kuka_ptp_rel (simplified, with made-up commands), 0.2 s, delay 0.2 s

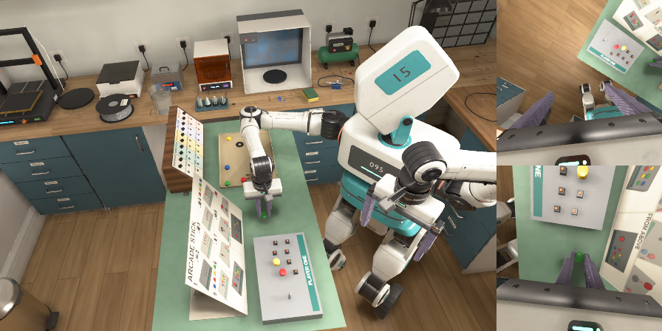R joints 89 59 -81 115 -87 98 5, 406 -264 910, 0 -1 -100, 77 -63 0, 23. L joints 157 23 -127 77 -34 104 -140, 404 176 1224, 0 0 -100, 0 -100 0, 128. Torso joints 306. Base. Camera 924 288 1951, -45 -53 -72, -71 70 -7

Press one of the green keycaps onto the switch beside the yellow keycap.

R: PTP_REL {A1 1.66, A2 -8.97, A3 -1.84, A4 -7.45, A5 -0.04, A6 -0.66, A7 1.59}
R: GRIP(0.0)
L: PTP_REL {A1 0.03, A2 -0.14, A3 0.05, A4 -0.39, A5 0.06, A6 0.29, A7 -0.10}
SET_torso({t1 -1.8})
